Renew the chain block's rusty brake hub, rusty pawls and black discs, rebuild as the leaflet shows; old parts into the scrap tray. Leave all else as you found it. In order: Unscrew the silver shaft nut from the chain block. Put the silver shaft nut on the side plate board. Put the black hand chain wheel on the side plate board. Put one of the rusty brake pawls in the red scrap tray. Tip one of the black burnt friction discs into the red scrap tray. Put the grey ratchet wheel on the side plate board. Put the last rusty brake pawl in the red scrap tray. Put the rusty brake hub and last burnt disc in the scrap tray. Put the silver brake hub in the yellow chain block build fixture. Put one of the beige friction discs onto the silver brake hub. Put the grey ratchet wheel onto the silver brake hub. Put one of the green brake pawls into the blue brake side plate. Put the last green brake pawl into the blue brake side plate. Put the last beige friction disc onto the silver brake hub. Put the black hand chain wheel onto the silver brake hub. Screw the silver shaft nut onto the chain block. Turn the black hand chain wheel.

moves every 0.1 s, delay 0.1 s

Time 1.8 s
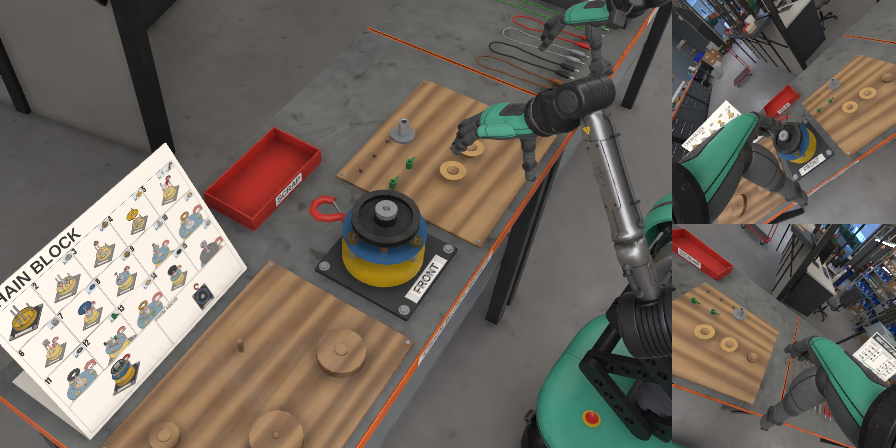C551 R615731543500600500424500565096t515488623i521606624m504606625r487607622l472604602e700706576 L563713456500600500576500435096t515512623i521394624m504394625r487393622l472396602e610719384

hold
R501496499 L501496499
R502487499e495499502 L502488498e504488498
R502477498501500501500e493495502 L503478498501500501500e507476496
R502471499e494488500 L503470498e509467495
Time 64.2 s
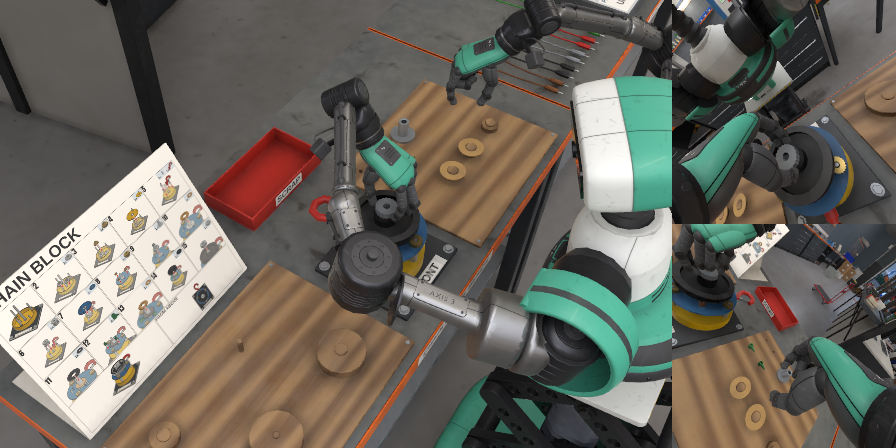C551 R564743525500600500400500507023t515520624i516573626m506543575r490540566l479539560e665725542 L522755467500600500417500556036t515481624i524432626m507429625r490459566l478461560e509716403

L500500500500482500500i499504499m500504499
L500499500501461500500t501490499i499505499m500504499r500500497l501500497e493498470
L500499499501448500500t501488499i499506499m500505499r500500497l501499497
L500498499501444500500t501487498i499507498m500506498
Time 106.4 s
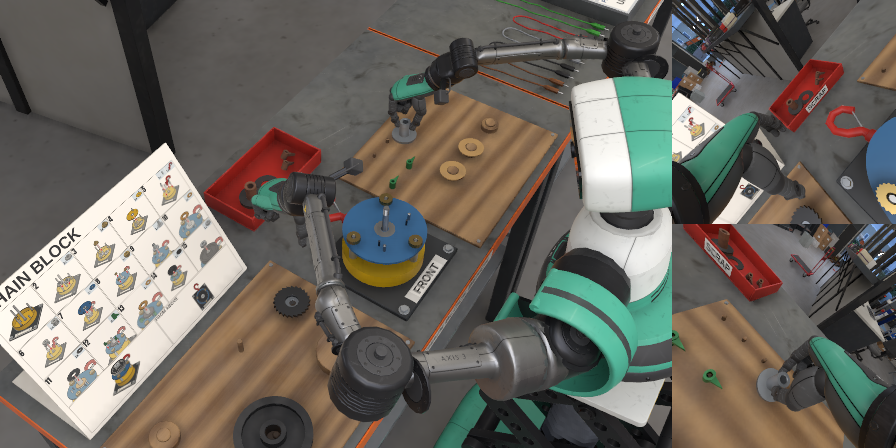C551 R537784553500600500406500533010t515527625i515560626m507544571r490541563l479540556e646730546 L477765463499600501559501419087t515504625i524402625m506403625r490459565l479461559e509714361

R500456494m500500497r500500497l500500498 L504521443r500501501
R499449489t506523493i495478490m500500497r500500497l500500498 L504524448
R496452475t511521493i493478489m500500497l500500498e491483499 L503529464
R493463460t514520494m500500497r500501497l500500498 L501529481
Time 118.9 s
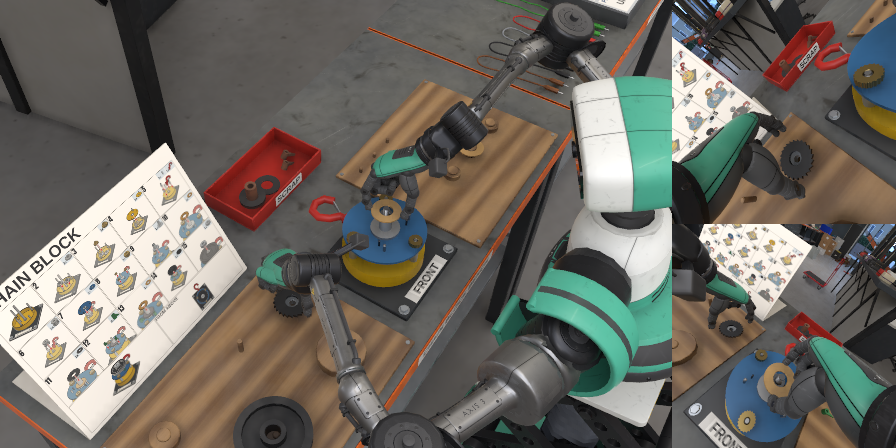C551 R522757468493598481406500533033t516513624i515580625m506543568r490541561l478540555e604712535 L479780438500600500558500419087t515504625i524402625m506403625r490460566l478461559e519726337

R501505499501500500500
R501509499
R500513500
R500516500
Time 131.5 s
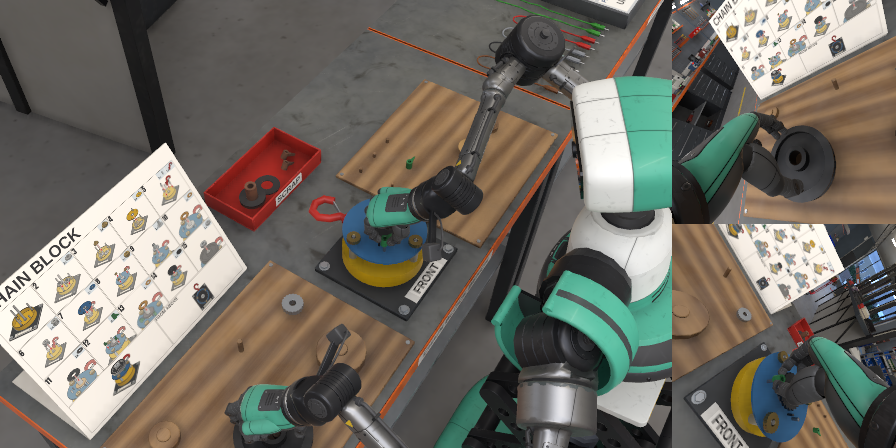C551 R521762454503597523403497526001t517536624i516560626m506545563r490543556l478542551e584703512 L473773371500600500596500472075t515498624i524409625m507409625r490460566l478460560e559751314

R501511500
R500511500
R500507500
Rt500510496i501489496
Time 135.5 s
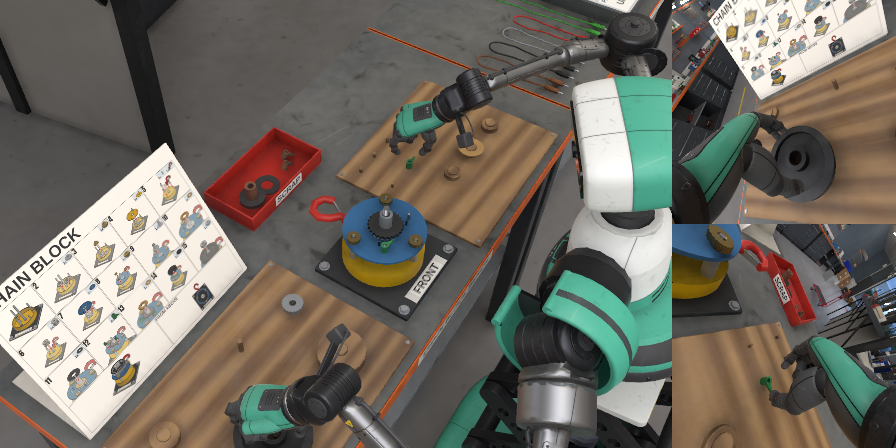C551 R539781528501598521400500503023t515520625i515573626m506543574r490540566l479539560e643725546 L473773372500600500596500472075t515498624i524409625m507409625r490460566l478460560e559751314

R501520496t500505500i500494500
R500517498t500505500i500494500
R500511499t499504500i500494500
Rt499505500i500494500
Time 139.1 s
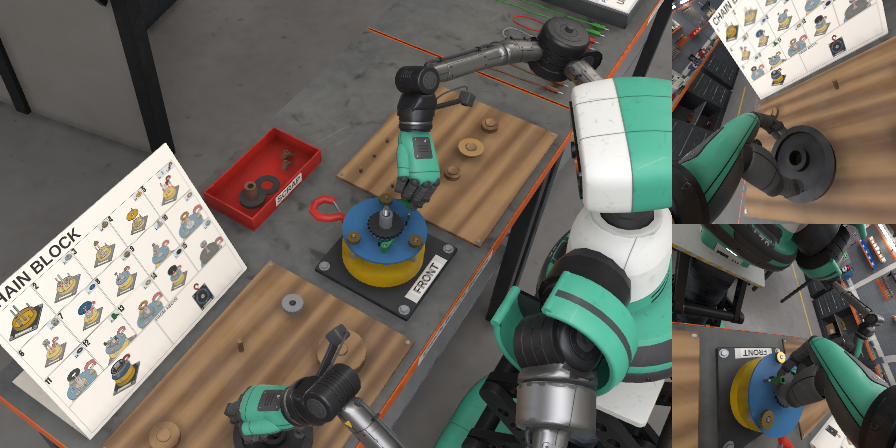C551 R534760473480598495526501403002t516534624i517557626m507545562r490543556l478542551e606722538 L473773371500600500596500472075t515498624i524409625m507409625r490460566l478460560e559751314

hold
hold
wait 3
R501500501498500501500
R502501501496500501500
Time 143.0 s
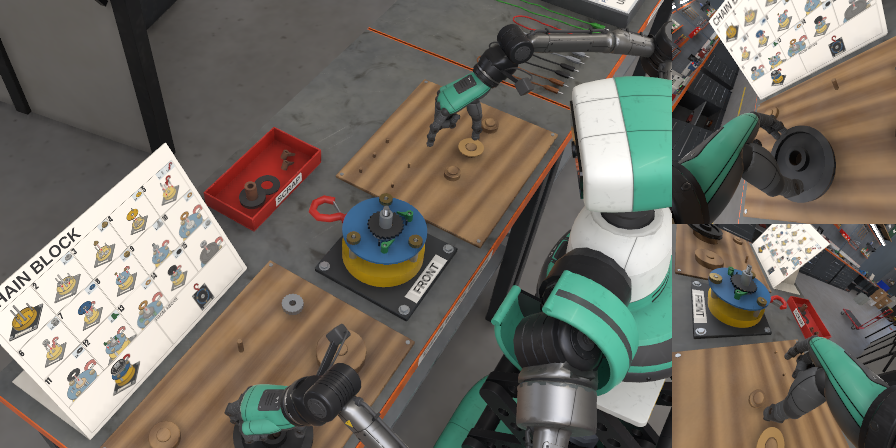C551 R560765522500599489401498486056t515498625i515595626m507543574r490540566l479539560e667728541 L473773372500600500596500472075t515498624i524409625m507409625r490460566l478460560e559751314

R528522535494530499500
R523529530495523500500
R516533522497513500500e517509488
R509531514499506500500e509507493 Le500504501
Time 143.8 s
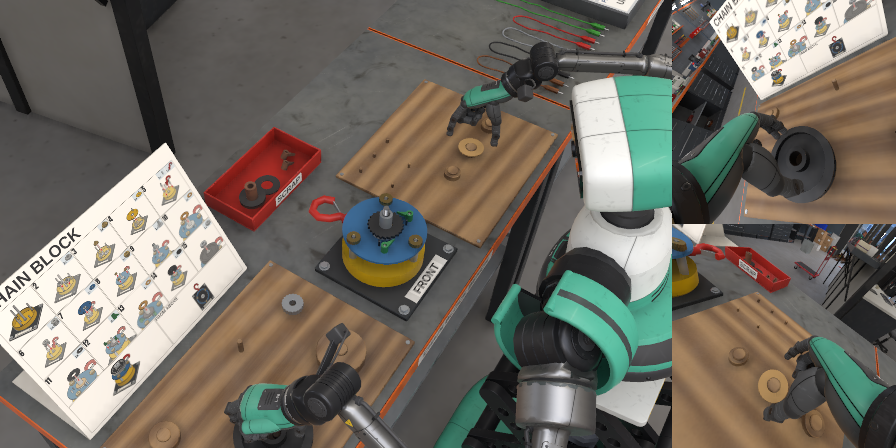C551 R574782539493598480406500533056t515498625i515595626m507543574r490540566l479539560e684734531 L473773372500600500596500472075t515498624i524409625m507409625r490460566l478460560e559752314

hold
hold
hold
R501506499t501501500i500498500
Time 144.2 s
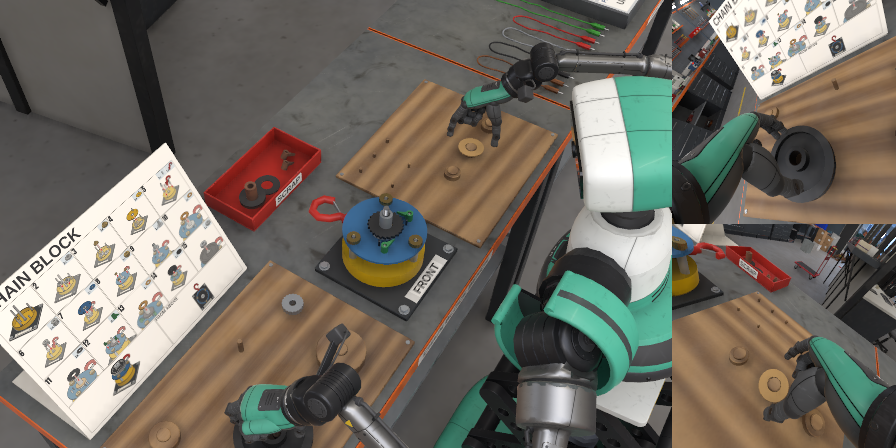C551 R574782539493598480406500533056t515498625i515595626m507543574r490540566l479539560e684734531 L473773372500600500596500472075t515498624i524409625m507409625r490460566l478460560e559752314

R501512498t501507500i500493500
R501516498t500510500i499489500
R501514499t500510500i500489500
R500509500t500510500i500489500
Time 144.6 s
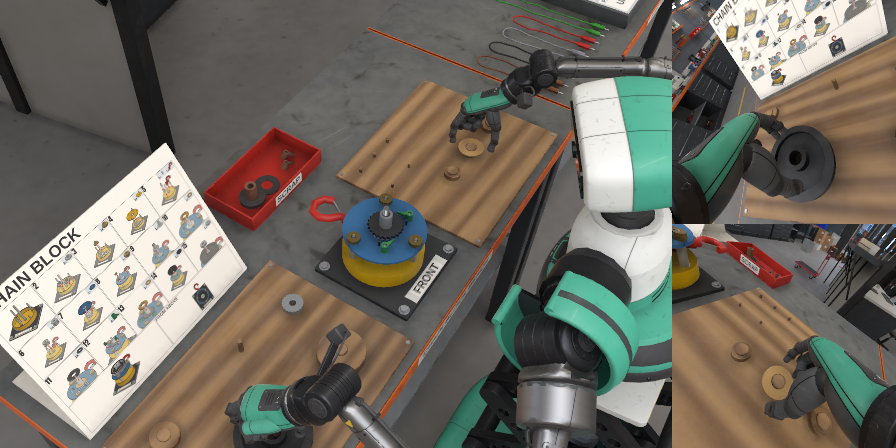C551 R574786539493598480405500533044t515506625i515586626m507543574r490540566l479539560e685734531 L473773371500600500596500472075t515498624i524409625m507409625r490460566l478460560e559752314

Rt500509500i500496500
Rt500502500
Ri500496499m500500499r500500499l500500499
Ri501494499m500500497r500500497l500500498
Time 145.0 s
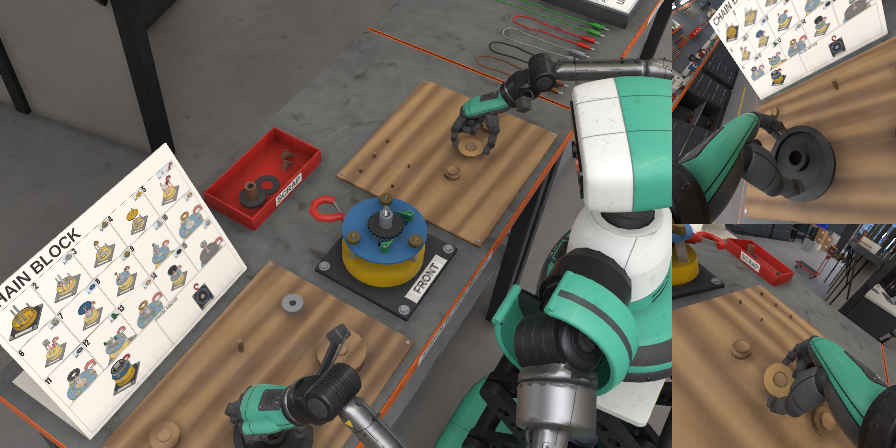C551 R574788539493598480406500533035t515512625i515581626m507543574r490540566l479539560e684734531 L473773371500600500596500472075t515498624i524409625m507409625r490460566l478460560e559752314

Rt500502499i501494499l500500497
Rt500504499i500496500m500500497r500500497
Rm500500497r500500497l500501498
Rr500501498l500501498
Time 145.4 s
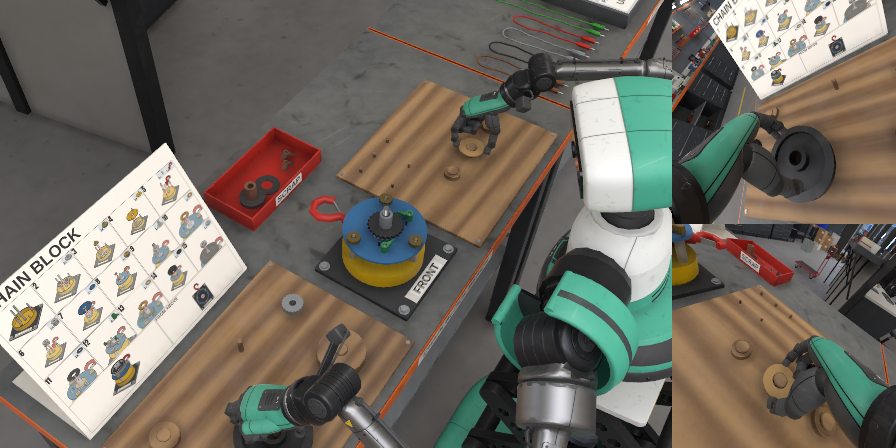C551 R574788539493598480406500533035t515511624i515578625m507543570r490540563l479539557e684734531 L473773372500600500596500472075t515498624i524409625m507409625r490460566l478460560e559752314

hold
hold
hold
hold
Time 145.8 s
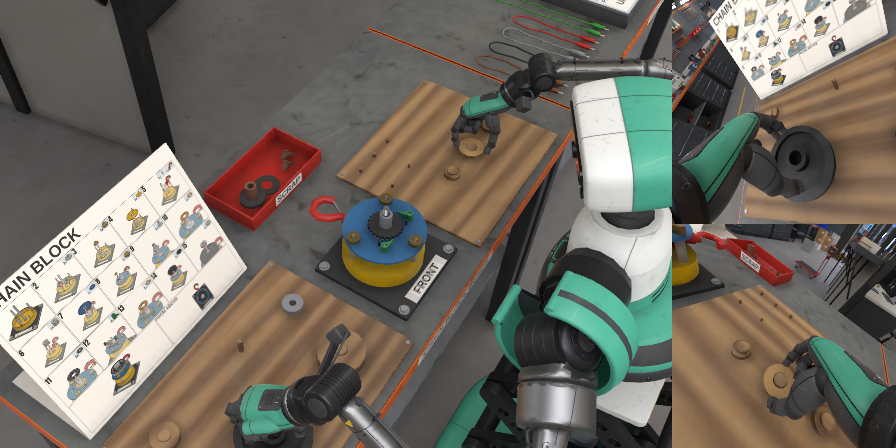C551 R574788539493598480406500533035t515511624i515578625m507543569r490541561l478540555e684734531 L473773371500600500596500472075t515498624i524409625m507409625r490460566l478460560e559752314

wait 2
R501499500
R501495500
R500490500
R500483500
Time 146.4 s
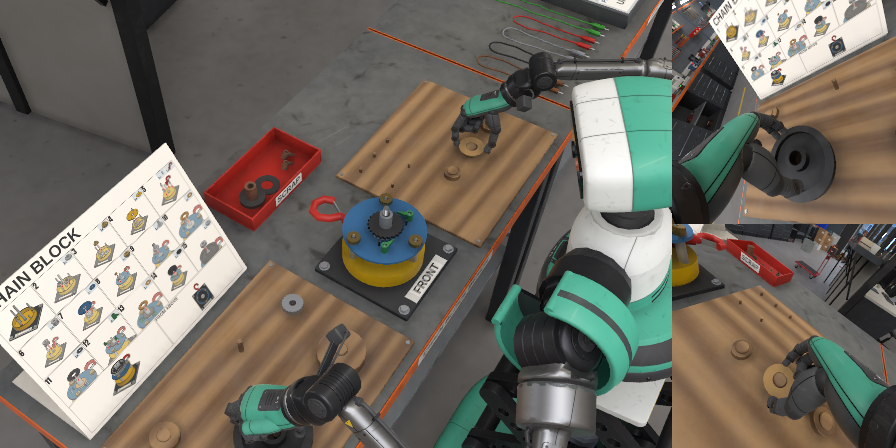C551 R574787539493598480406500533035t515511624i515579625m507543569r490541561l478540555e685734531 L473773372500600500596500472075t515498624i524409625m507409625r490460566l478460560e559752314

R500477500
R499470499
R498465496
R493461489
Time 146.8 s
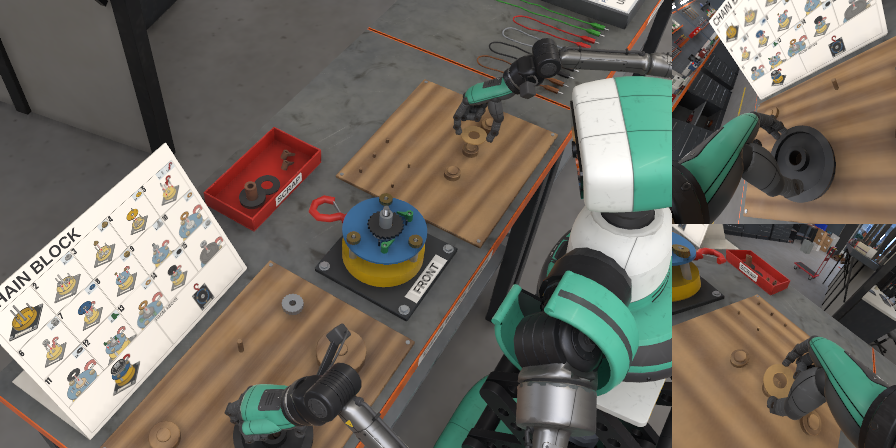C551 R574777539493598480406500533035t515511624i515578625m507543568r490541561l478540555e685734531 L473773372500600500596500472075t515498624i524409625m507409625r490460566l478460560e559752314

R487461481
R478468471
R472476463
R469483458
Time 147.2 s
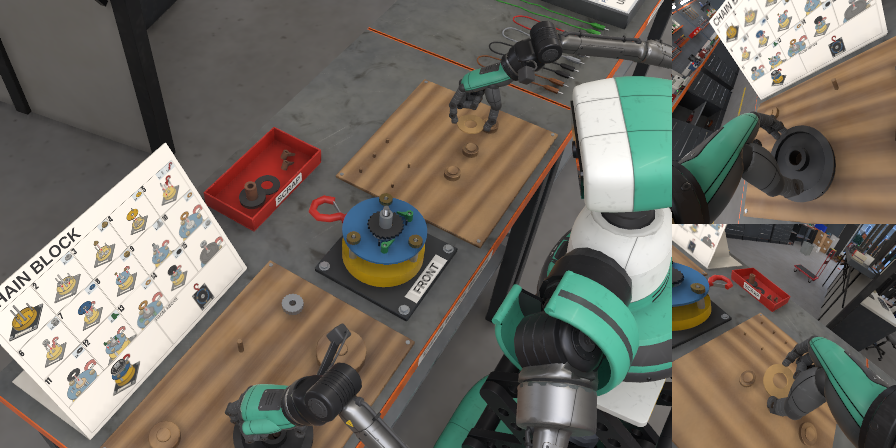C551 R568763530493598480406500533035t515511624i515578625m507543568r490541561l478540555e680731535 L473773371500600500596500472075t515498624i524409625m507409625r490460566l478460560e559752314

R469486457
R469487457e457480516 Le500500500
R468487457
R469487457
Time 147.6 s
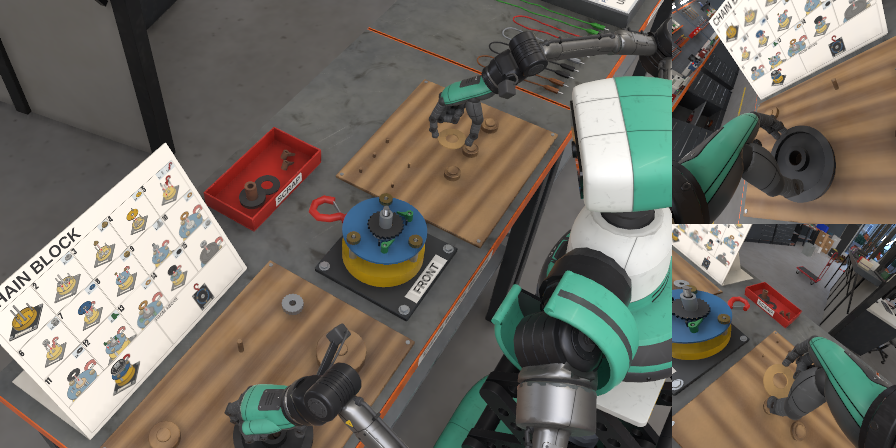C551 R555757513493598481406500533035t515511624i515578625m507543568r490541561l478540555e664725542 L473773372500600500596500472075t515498624i524409625m507409625r490460566l478460560e559752314

R469488456
R468488456e447477502
R468489457e446477497
R468492457499499500500e446479492
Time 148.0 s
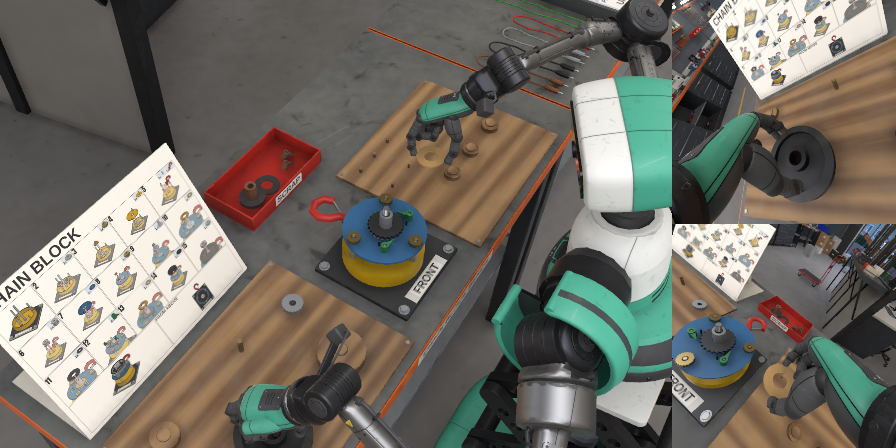C551 R542752496493598481406500533035t515511624i515578625m507543568r490541561l478540555e643716545 L473773372500600500596500472075t515498624i524409625m507409625r490460566l478460560e559752314

R469494456e447481488 Le502497498
R469497456
R469500457t499503500i501495499r500500499
R473505462
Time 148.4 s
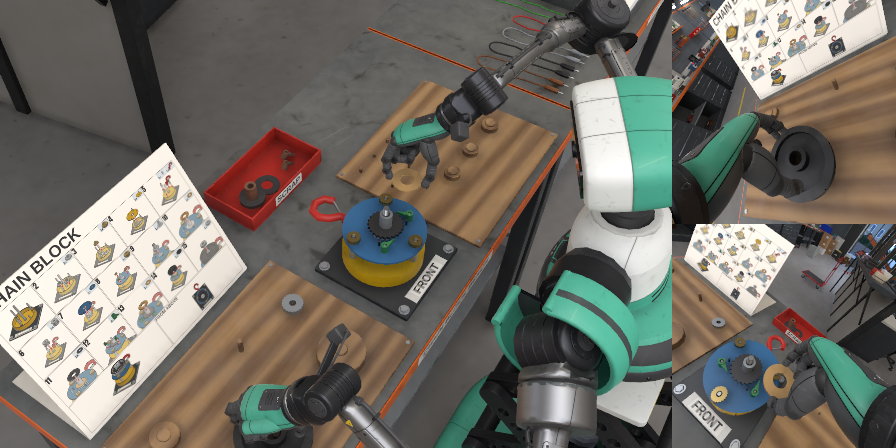C551 R530750478494598481405501532035t515511624i515578625m507543568r490541561l478540555e621708540 L473773372500600500596500472075t515498624i524409625m507409625r490460566l478460560e559751314

R478509470
R487515482e479501490
R495519493e491504497
R500514499e498503500
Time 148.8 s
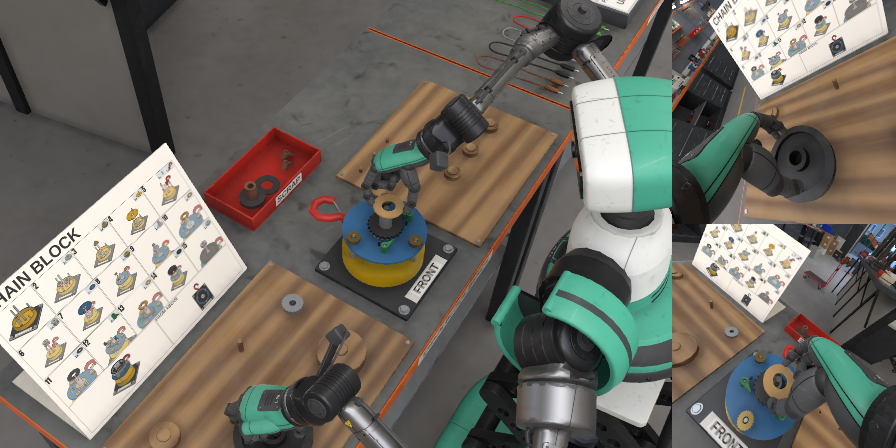C551 R522755467494598481405501532035t514511624i515577625m507543568r490541560l478540555e606707534 L473773371500600500596500472075t515498624i524409625m507409625r490460566l478460560e559751314

hold
hold
hold
hold
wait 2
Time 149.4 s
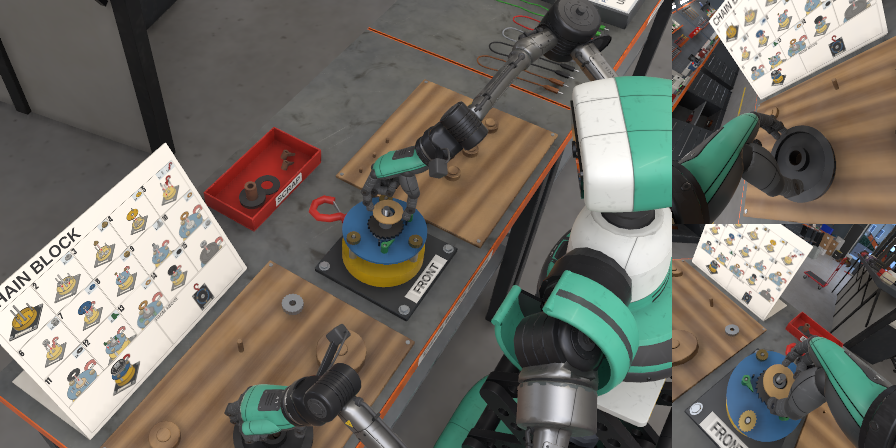C551 R522758467493598480405500532035t514511624i515577625m507543568r490541560l478540555e606707534 L473773371500600500596500472075t515498624i524409625m507409625r490460566l478460560e559751314

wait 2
R499501501
R498502502499500500500t501504500i500497500
R498504502
R499506501
R500509500t501505500i500495500
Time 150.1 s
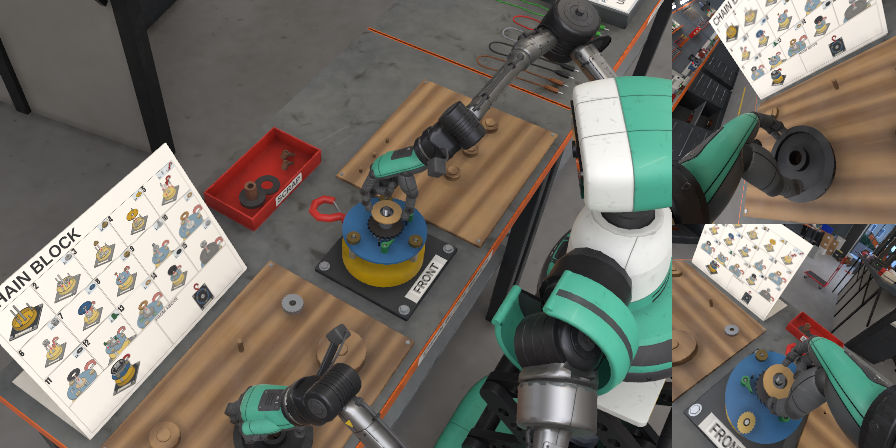C551 R521758468493598480405500532035t515511624i515578625m507543568r490541560l478540555e606708534 L473773371500600500596500472075t515498624i524409625m507409625r490460566l478460560e559751314

R501512499
R500513500
R500512500
R500507500
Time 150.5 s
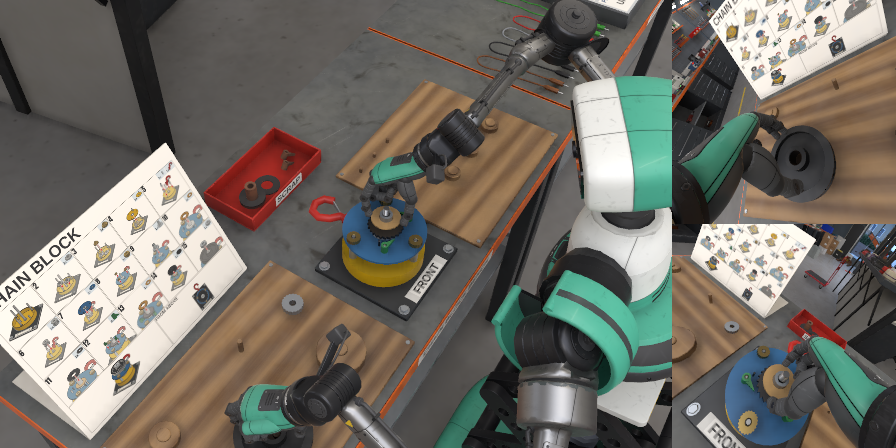C551 R521763468494598480405501532035t515511624i515578625m507543568r490541560l478540555e605710535 L473773371500600500596500472075t515498624i524409625m507409625r490460566l478460560e559751314

hold
hold
hold
Rt500502500i501498500 L500507500t500495500i500505500m500505500
R500498500t499500500i500499500 L500515500
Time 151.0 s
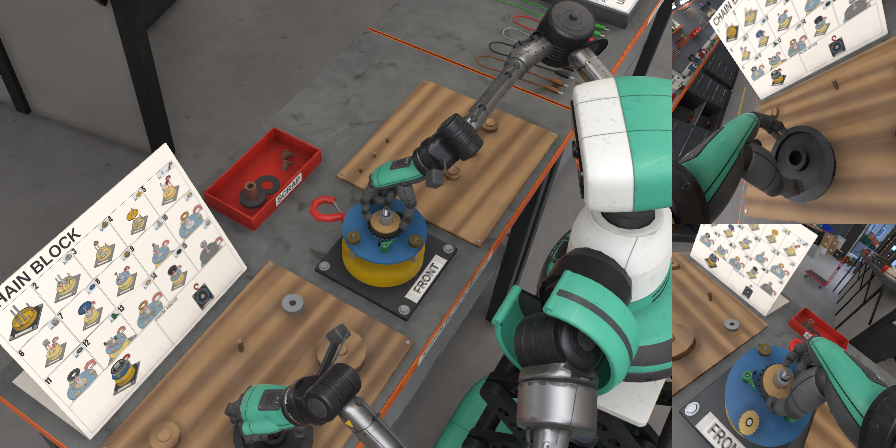C551 R521765468493598480405500532035t516511624i515578625m507543568r490541560l478540555e605711535 L473773371500600500596500472075t515498624i524409625m507409625r490460566l478460560e559751314

Rt500499500i500501500 L500519500t500495500i500505500m500505500
R500495500t500498500i499502500 L500517500t500495500i500505500m500505500
R501484500t501498500i500503500 L500510500i500505500m500505500
R502469501t500497500i500503500e506486498 Lt500496500i500505500m500505500
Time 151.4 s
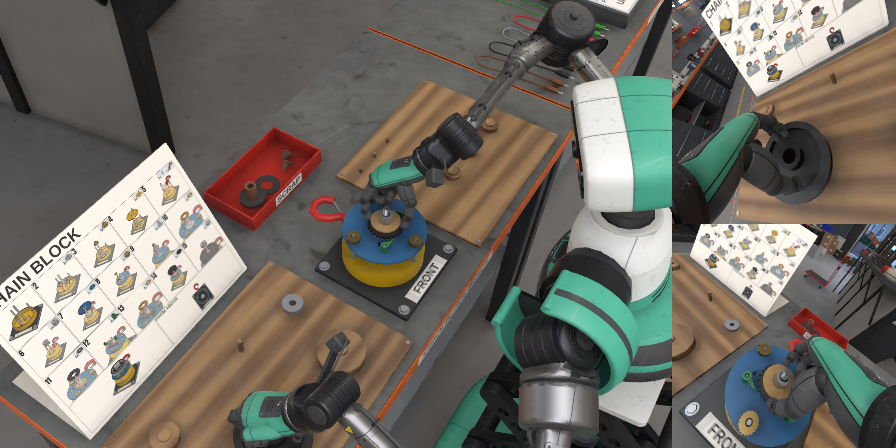C551 R521764468493598480405500532037t515509624i515579625m507543568r490541560l478540555e605711535 L473779371500600500596500472063t515492624i524415625m506415625r490460566l478460560e561751313

R506459505t500493500i500510500m500500502r500500502l500500502e512483500 Lt500496500i500505500m500505500
R514458512t499495500m500500504r500499503e520486504 Lt500496500i500505500m500505500
R527468523t499498500i500506500m500500504e535494513 Lt500496500i500505500m500505500
R539482533t500501500m500500503r500499503l500500502e549503519 Lt500496500i500505500m500505500
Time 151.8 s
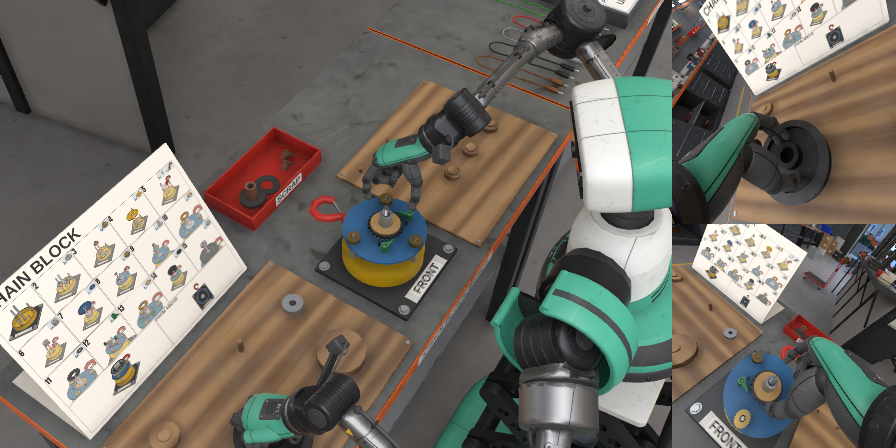C551 R524750470493598480405500533047t515504624i515588626m507543570r491541562l478540556e610705535 L473780371500600500596500472051t515488624i524422625m506421625r490460566l478460560e561751313

R545489538t500501500m500500502 Lt500496500i500505500m500505500
R546492540501500499500 Lt500496500i500505500m500505500
R546493540502499498500r499500501l501499501 Lt500496500i500505500m500505500
R545493540503499498500l501499501 Lt500496500i499500500m500505500
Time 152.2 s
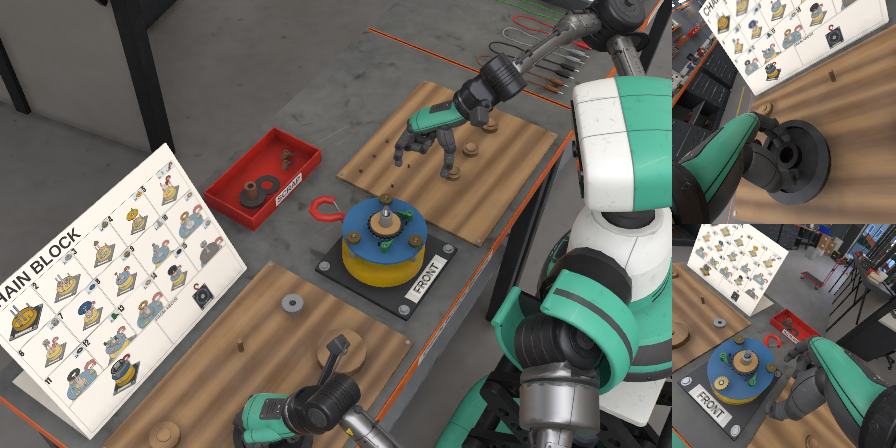C551 R540744484493598480405500533047t515504624i515589626m507543574r491540565l478540558e631708543 L473780372500600500596500472041t515483624i524427625m506427625r490460566l478460560e561751313

R544494541504498498500 Lt500495500m500499500
R543495542506498498500 Lt501492499i499505499m500504499
R543496542507497497500 Lt502476494i499515497m499512496r500500497l501500498
R542497542508497497500 Lt504463487i498523494m499520492
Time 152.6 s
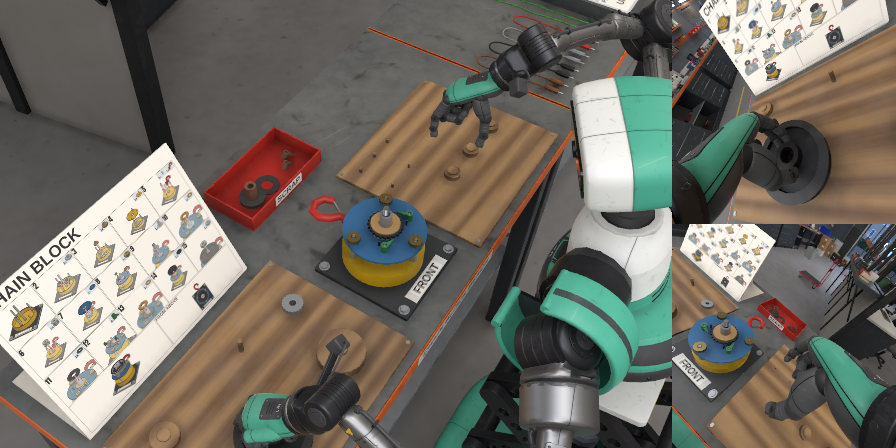C551 R558741500495599484405500531047t515504624i515589626m507543574r490540566l479539559e654717544 L473780372500600500596500472037t515480625i523427626m506428626r490460566l478460560e561751313

R542497543508497497500 Lt504459484i497523493m499521491l501500497
R541497542509497497500 Lt504458483i497524492m499522491r500500497
R536497536507497497500 Ll500500498
R528498528506498498500 Lr499500497l500500498
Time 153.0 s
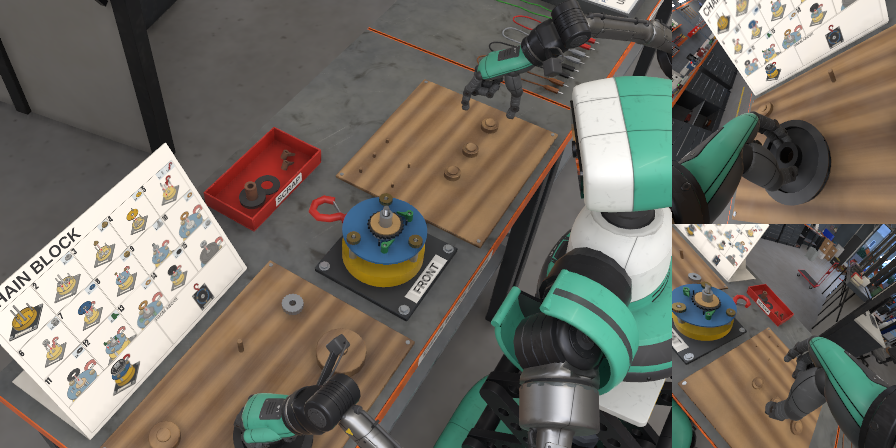C551 R574740518498600495404499527047t515504624i515589626m507543574r490540566l479539559e673726538 L473781372500600500596500472033t515478624i524430625m505430625r491460563l479460557e561751313

R516499517 Lr499500497l500500498
L500498500
L500488500r500499497l500499498e497502501
L501475501e493501502
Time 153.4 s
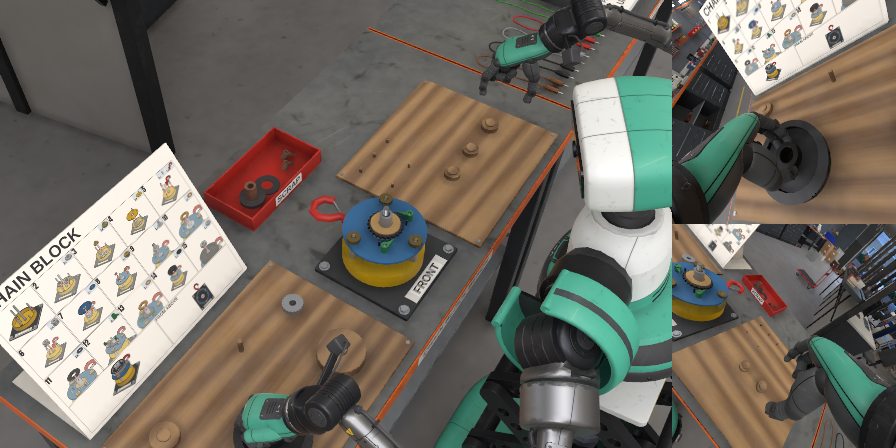C551 R582739526499600500403499525047t515504624i515589626m507543574r490540566l479539559e680729534 L473780372500600500596500472033t515478624i525430625m505430625r490460559l479460554e561751313

L504458507e487497502
L509449516t505458482r500499498l500499498e479489503
L516456531e476486503
L522469543e474484505
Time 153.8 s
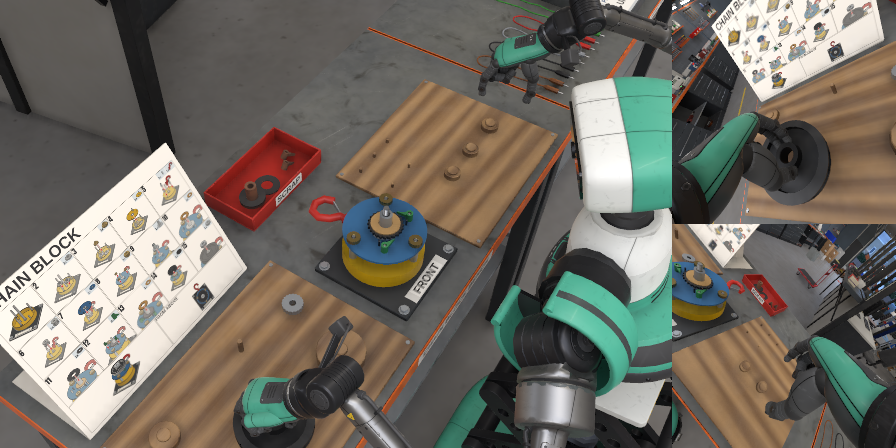C551 R582739525500600500403500525047t515504624i515589626m507543574r490540566l479539559e680729534 L474768374500600500596500473033t515478624i525431625m505431625r490459557l478459552e557750314

L526480550r500498499
L527483552
L528485552
L528485552
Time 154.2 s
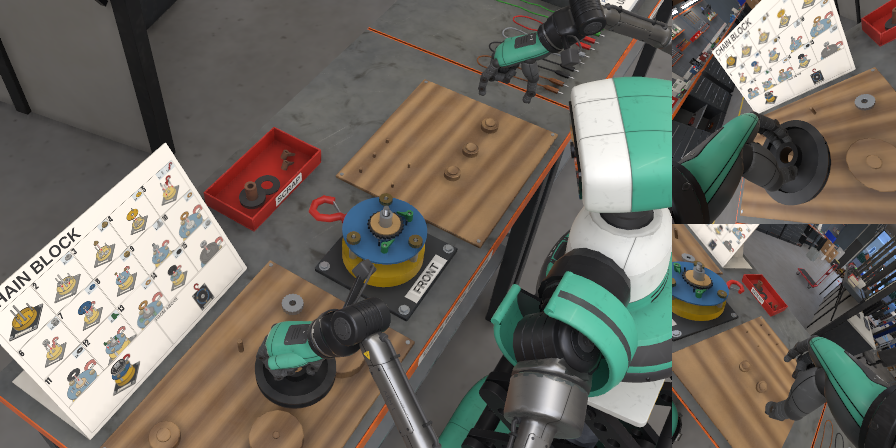C551 R581739525500600500403500525047t515504624i515589626m507543574r490540566l479539559e680729534 L484758392500600500596500472033t515478624i525430625m505431625r490457556l478458551e546742316

L527484552
L527485552
L527485552
L527486552e466457539
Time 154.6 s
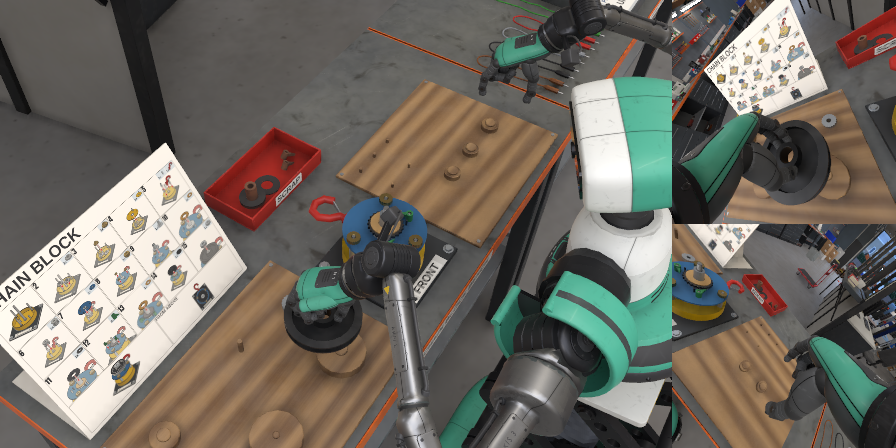C551 R582739525500600500403500525047t515504624i515589626m507543574r490540566l479539559e680729534 L494753413500600500596500472033t515478624i525430625m505431625r490457556l478458551e531729325

L527488552e471454544
L527489552500500501500
L528491552
L528491553
